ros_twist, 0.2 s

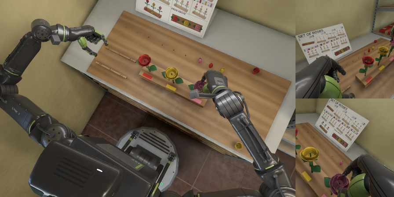R 481 -128 222, -9 24 -97, 94 34 0, 13, tips 16 27 124, 16 68 126, 7 43 69, -10 41 61, -21 40 55. L 418 315 269, -11 -52 -85, -95 30 -7, 31, tips 15 -15 125, 15 -79 126, 6 -44 74, -10 -40 66, -22 -39 59. Base. Camera 231 -142 1017, 12 22 -97, 49 -86 -14

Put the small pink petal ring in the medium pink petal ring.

right_twist: {linear: {x: 0.003, y: -0.005, z: -0.018}, angular: {x: 0.00, y: 0.00, z: 0.00}}
right_gripper: {position: 0.000}
right_thumb: {thumb_x: -0.001, thumb_y: -0.006, thumb_z: 0.001}
right_index: {index_x: -0.002, index_y: 0.008, index_z: 0.001}
right_middle: {middle_x: 0.000, middle_y: 0.000, middle_z: 0.000}
right_ring: {ring_x: 0.000, ring_y: 0.000, ring_z: 0.000}
right_little: {little_x: 0.000, little_y: 0.000, little_z: 0.000}
left_twist: {linear: {x: 0.000, y: 0.000, z: 0.000}, angular: {x: 0.00, y: 0.00, z: 0.00}}
left_gripper: {position: 0.031}
left_thumb: {thumb_x: 0.000, thumb_y: 0.000, thumb_z: 0.000}
left_index: {index_x: 0.000, index_y: 0.000, index_z: 0.000}
left_middle: {middle_x: 0.000, middle_y: 0.000, middle_z: 0.000}
left_ring: {ring_x: 0.000, ring_y: 0.000, ring_z: 0.000}
left_little: {little_x: 0.000, little_y: 0.000, little_z: 0.000}
cmd_vel: {linear: {x: 0.000, y: 0.000}, angular: {z: 0.00}}
